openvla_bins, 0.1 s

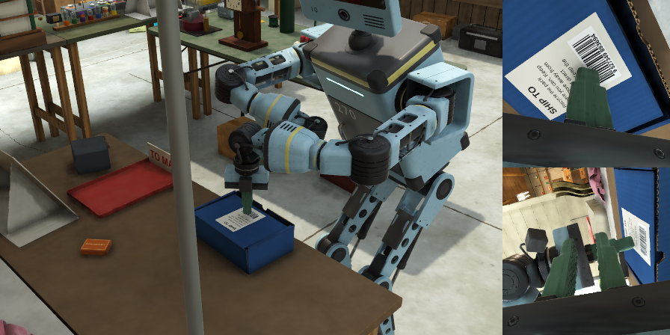R 28 -17 1658, -76 43 -48, 12 83 55, 20. L -11 109 1578, 1 87 49, 100 4 -8, 0. Base. Camera 956, -2 -88 -48

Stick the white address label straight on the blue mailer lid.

128 128 128 128 128 128 47 130 133 133 128 128 128 1 128 128 128
